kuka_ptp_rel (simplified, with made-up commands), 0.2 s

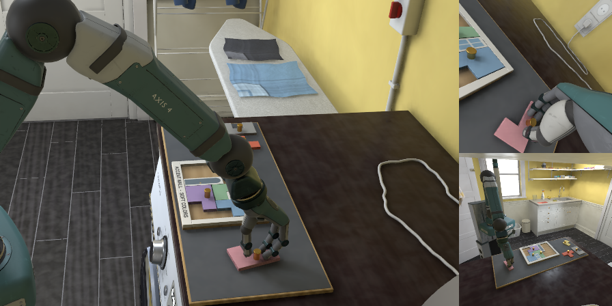R joints 24 24 113 19 -7, 528 -200 1077, -22 2 -98, 92 -32 -21, 20, tips 14 30 125, 24 63 126, 6 65 125. Torso joints 759. Base. Camera -24 -808 1809, 52 67 -53, 81 -58 5

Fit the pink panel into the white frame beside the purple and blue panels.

PTP_REL {A1 0.00, A2 -0.19, A3 -0.06, A4 0.25, A5 0.00}
GRIP(20.2)
SET_thumb({thumb_x 1.0, thumb_y 0.6, thumb_z -0.1})
SET_middle({middle_x 0.0, middle_y -1.3, middle_z -0.1})
